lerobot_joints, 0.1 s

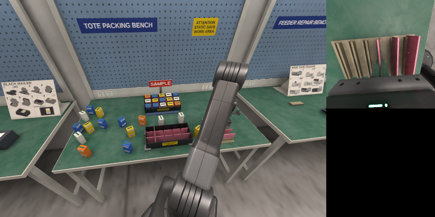R joints 5 57 73 0 50 -126, 631 -119 40, 0 0 -100, -87 -50 0, 2. Torso joints 475. Base. Camera -88 32 727, 72 29 -64, 38 -93 0
{"j1.pos": 5.4, "j2.pos": 56.8, "j3.pos": 72.8, "j4.pos": 0.1, "j5.pos": 50.3, "j6.pos": -125.5, "grip.pos": 2, "t1.pos": 474.8, "forward.pos": 0.0, "left.pos": 0.0, "turn_left.pos": 0.0}

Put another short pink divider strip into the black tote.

{"j1.pos": 5.4, "j2.pos": 54.3, "j3.pos": 72.8, "j4.pos": 0.1, "j5.pos": 52.8, "j6.pos": -125.5, "grip.pos": 0, "t1.pos": 474.9, "forward.pos": 0.2, "left.pos": 0.0, "turn_left.pos": 0.0}
